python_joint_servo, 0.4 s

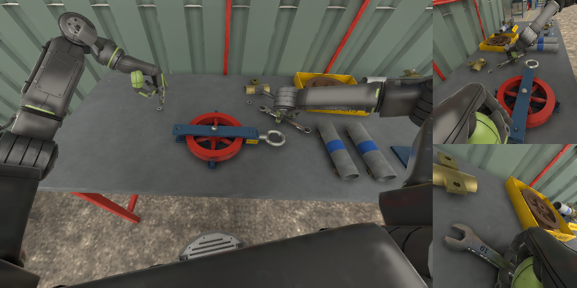R joints 100 54 -122 102 -133 77 -67, 534 -375 -1, 7 -8 -99, 61 -78 11, 5, tips 17 32 106, 18 60 109, 7 45 63, -10 42 57, -22 42 51. L joints 74 24 -44 68 101 -96 -15, 511 84 174, -44 -19 -88, -38 92 -1, 0, tips 21 -44 80, 17 -48 124, 6 -44 75, -10 -40 66, -22 -39 60. Torso joints 381. Base. Head -10 53. Camera 97 -14 481, 59 -11 -80, -18 -98 0
right.servo_j([1.748, 0.934, -2.129, 1.774, -2.320, 1.347, -1.168])
right.gripper.move(0.005)
right.move_thumb(0.017, 0.032, 0.106)
right.move_index(0.018, 0.060, 0.109)
right.move_middle(0.007, 0.045, 0.063)
right.move_ring(-0.010, 0.042, 0.057)
right.move_little(-0.022, 0.042, 0.051)
left.servo_j([1.290, 0.426, -0.771, 1.191, 1.762, -1.682, -0.262])
left.gripper.move(0.000)
left.move_thumb(0.021, -0.044, 0.080)
left.move_index(0.017, -0.048, 0.124)
left.move_middle(0.006, -0.044, 0.075)
left.move_ring(-0.010, -0.040, 0.066)
left.move_little(-0.022, -0.039, 0.060)
torso.move(0.381)
base.move(0.000, 0.000, 0.000)
head.move(-0.178, 0.927)

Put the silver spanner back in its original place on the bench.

right.servo_j([1.794, 0.952, -2.109, 1.798, -2.287, 1.383, -1.207])
right.gripper.move(0.000)
right.move_thumb(0.018, 0.040, 0.101)
right.move_index(0.021, 0.048, 0.102)
right.move_ring(-0.010, 0.043, 0.056)
right.move_little(-0.021, 0.042, 0.051)
left.servo_j([1.289, 0.428, -0.771, 1.195, 1.762, -1.681, -0.260])
left.move_thumb(0.021, -0.044, 0.081)
head.move(-0.180, 0.927)
